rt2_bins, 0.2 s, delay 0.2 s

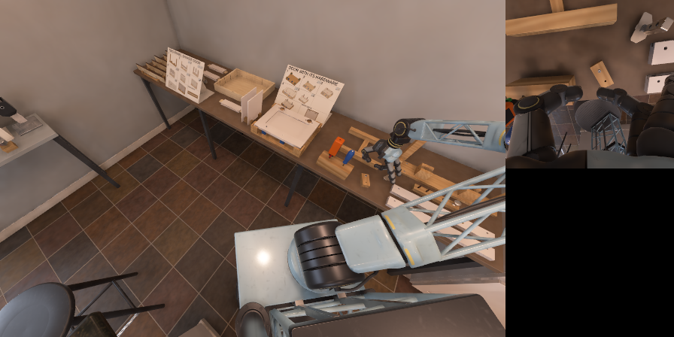R 483 -514 137, 8 -3 -100, -82 -57 -5, 22, tips 0 -24 158, 30 125 156, 0 22 160, -30 124 157. Base. Head -8 56. Camera 11 193 922, 56 -7 -83, -13 -99 0

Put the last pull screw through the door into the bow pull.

0 125 124 106 130 133 131 218 128 128 128 128 128 128 128 128 128 128 128 128 128 128 128 128 128
